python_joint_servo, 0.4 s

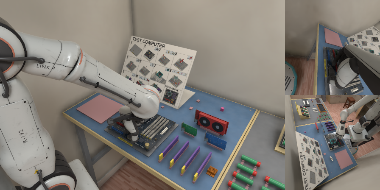R joints 1 -6 140 37 56 -126, 398 131 31, -1 0 -100, 28 96 0, 5, tips 24 47 155, 25 86 157, 9 61 105, -14 57 93, -31 55 84. Torso joints 406. Base. Camera 65 -424 667, 49 67 -56, 79 -61 -4
arm.servo_j([0.012, -0.104, 2.451, 0.641, 0.973, -2.194])
arm.gripper.move(0.005)
arm.move_thumb(0.024, 0.047, 0.155)
arm.move_index(0.025, 0.086, 0.157)
arm.move_middle(0.009, 0.061, 0.105)
arm.move_ring(-0.014, 0.057, 0.093)
arm.move_little(-0.031, 0.055, 0.084)
torso.move(0.406)
base.move(0.000, 0.000, 0.000)

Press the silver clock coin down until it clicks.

arm.servo_j([0.014, -0.098, 2.458, 0.652, 0.966, -2.208])
arm.gripper.move(0.000)
arm.move_thumb(0.024, 0.052, 0.155)
arm.move_index(0.026, 0.077, 0.157)
arm.move_middle(0.008, 0.062, 0.104)
arm.move_ring(-0.014, 0.058, 0.093)
arm.move_little(-0.030, 0.055, 0.084)
